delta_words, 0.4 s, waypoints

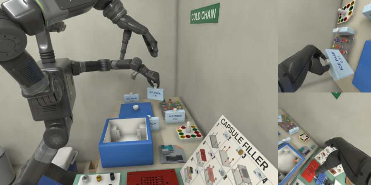R -11 99 635, 0 100 0, 97 0 24, 96, tips 15 -12 123, 21 106 124, 4 106 125, -13 107 122, -28 104 102. L 95 415 1171, 25 87 44, -87 0 49, 9, tips 15 -29 124, 15 -62 125, 7 -45 63, -10 -42 56, -22 -42 52. Base. Camera 628, -2 36 93, 100 6 0

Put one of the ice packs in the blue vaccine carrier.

R right 0 tipaway 0t500500500 L left 39 up 31 near 147 cw 21 close 9t501486496i502514495m500501501r500500500l501500500 B500500500
